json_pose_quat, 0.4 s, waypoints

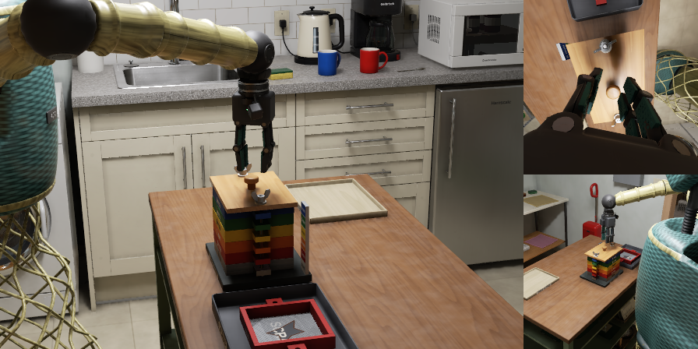R 696 -151 259, -1 0 -100, -99 13 1, 38. Base. Camera 900 -1758 771, -11 94 -32, 99 11 -2
{"arm": {"position": [0.696, -0.151, 0.259], "rotation": [0.004, 0.661, -0.750, -0.001], "gripper": 0.038}, "base": [0.000, 0.000, 0.000]}

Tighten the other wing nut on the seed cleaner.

{"arm": {"position": [0.680, -0.107, 0.255], "rotation": [0.003, 0.919, -0.394, 0.000]}}
